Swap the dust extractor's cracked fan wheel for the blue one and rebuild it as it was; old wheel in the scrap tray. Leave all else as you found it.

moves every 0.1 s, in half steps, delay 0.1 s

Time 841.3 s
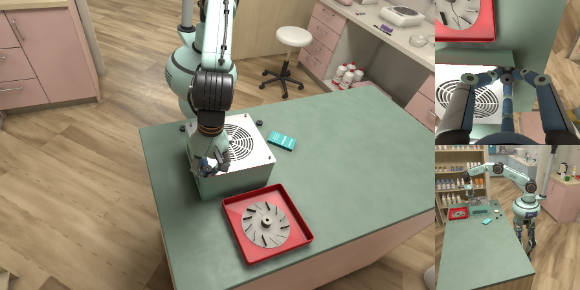C548 R503640356500600500407499536019t500482646i514510646m485509646e507556440

R503498500499610499500t500509496i489492494m511492494
R501500499500612500500t500503499i496497498m504497498
R501500499500598500500t500499500i501501500m499500500
R501500499500520500500t500497500i502501500m497501500
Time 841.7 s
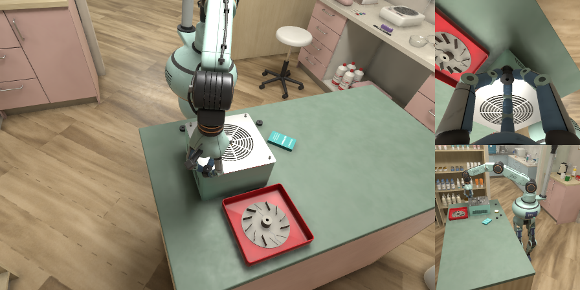C548 R504640356500600500463500593020t500482646i515510647m485510646e506556440

R501500499500436500500t500495500i504502500m496502500
R501500499500394500500
R500500500500388500500t500498500
R500500500500390500500i502501500m498501500
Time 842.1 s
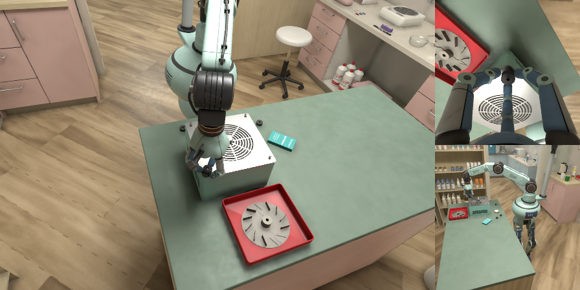C548 R504640356500600500419500559029t500477646i519512647m481512646e506556440

R500500500500390500500t500499500i502500500m498501500
R500500500500390500500
R500500500500388500500
R500500500500388500500m499500500
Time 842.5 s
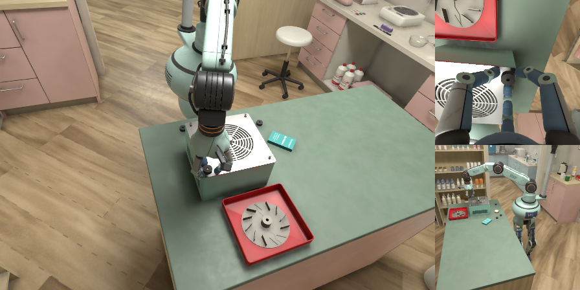C548 R504640356500600500402500480032t500476646i521512647m480512646e507556440

R499500501500390500500
R499500501500388500500
R500500500501388501500
R500500500501386501500
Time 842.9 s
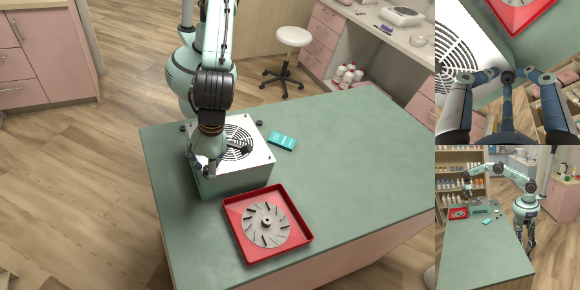C548 R504640356500600500440500420032t500476646i521512647m479512646e507556441

R500502500500388500500
R500500500501388499500
R500500500500390500500
R500500500500388500500
